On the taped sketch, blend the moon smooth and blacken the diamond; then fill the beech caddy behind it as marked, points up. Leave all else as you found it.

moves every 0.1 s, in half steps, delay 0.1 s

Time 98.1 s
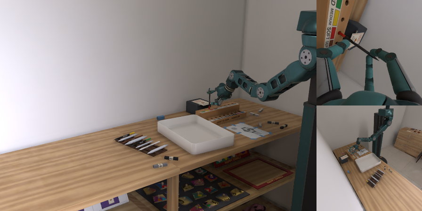C517 R580644775445532577481405526038t500439652i509505653m491505653e634613675

R500528500
R502518500
hold
R500502498
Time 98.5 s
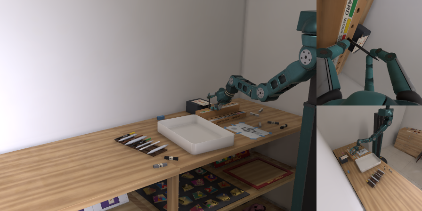C517 R580650776445532577481405526038t500439652i509505653m491505653e634613675

hold
hold
Ri504503500m496503500
Ri507504500m493504500
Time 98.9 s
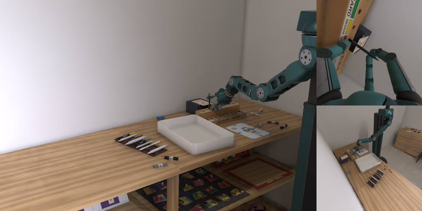C517 R580650775445532577481405526039t500439652i510506653m490506653e634613675

hold
Ri505503500m495503500
Ri501500500m499500500
Ri498499500m501499500
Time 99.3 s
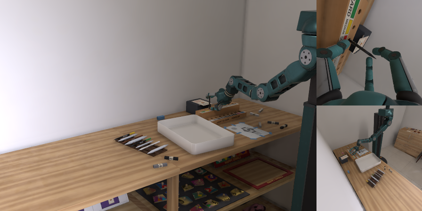C517 R580650775445532577481405526049t500439652i516509653m484509653e634613675

Rm502499500
hold
hold
hold
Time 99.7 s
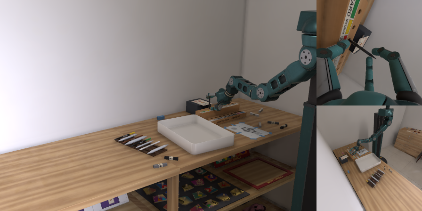C517 R580650775445532577481405526046t500439652i514508653m486508653e634613675

hold
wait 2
R511478486502498498500
R518460469503494493500
R514468460505484474500
